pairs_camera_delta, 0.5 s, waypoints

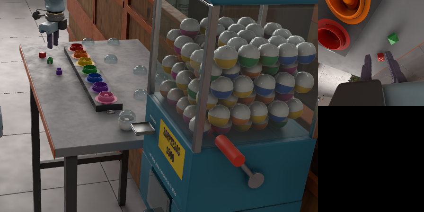R -389 -237 1908, -8 90 42, -33 38 -86, 30. Base. Camera 703, 8 -90 -43

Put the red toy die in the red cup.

position x=-40 y=-5 z=+3 rotation rx=-0.1 ry=+2.6 rz=+1.2 | base forward=+0 left=+0 turn_left=+0.0
